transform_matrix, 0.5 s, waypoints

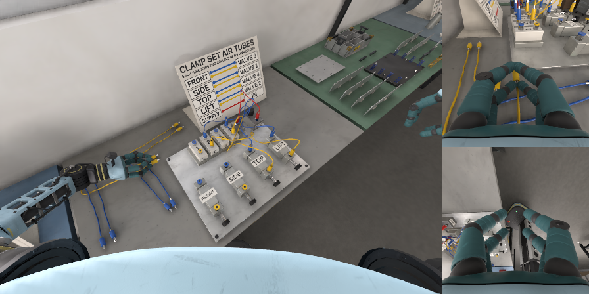R 444 -545 287, -8 12 -99, -83 -56 0, 25, tips 19 -20 131, 19 21 131, -19 20 131, -19 -21 131. L 429 299 56, 48 -80 -36, -86 -52 0, 0, tips 19 3 132, 19 -7 133, -19 -5 132, -19 11 132. Base. Head 2 57. Camera 122 1 656, 54 1 -84, 3 -100 0
right matrix: 0.559 -0.825 -0.082 0.444 -0.817 -0.565 0.119 -0.545 -0.145 0.001 -0.989 0.287; gripper: 0.025; thumb: 0.019 -0.020 0.131; index: 0.019 0.021 0.131; middle: -0.019 0.020 0.131; ring: -0.019 -0.021 0.131
left matrix: 0.184 -0.857 0.482 0.429 -0.310 -0.516 -0.799 0.299 0.933 -0.002 -0.361 0.056; gripper: 0.000; thumb: 0.019 0.003 0.132; index: 0.019 -0.007 0.133; middle: -0.019 -0.005 0.132; ring: -0.019 0.011 0.132
base: 0.000 0.000 0.000
head: 0.027 1.002

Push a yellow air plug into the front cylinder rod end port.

right matrix: 0.559 -0.825 -0.082 0.444 -0.817 -0.565 0.120 -0.545 -0.145 0.000 -0.989 0.287; ring: -0.019 -0.020 0.131
left matrix: 0.090 -0.981 0.172 0.415 -0.466 -0.194 -0.863 0.271 0.880 -0.002 -0.475 0.152; thumb: 0.019 -0.013 0.124; index: 0.019 0.019 0.119; middle: -0.019 0.016 0.120; ring: -0.019 -0.013 0.120
